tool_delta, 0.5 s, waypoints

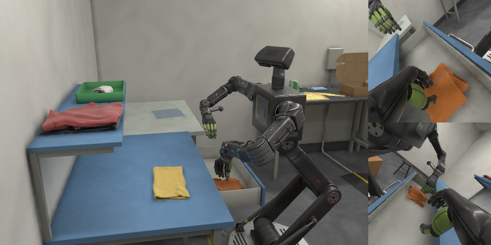R 162 692 1814, 6 94 -34, 13 -35 -93, 56, tips 15 11 124, 21 83 125, 4 83 125, -13 83 121, -28 86 109. L 209 806 1516, 1 100 -7, 15 -7 -99, 25, tips 15 -27 124, 21 -67 125, 4 -68 125, -13 -68 122, -28 -70 110. Base. Camera 1574, 0 31 95, 100 1 0

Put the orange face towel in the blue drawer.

R499500500500500500501t500500500i500500500m500500500r500500500l500499500 L497490499488500500516t500508500i500492500m500492500r500492500l500492500 B500500500
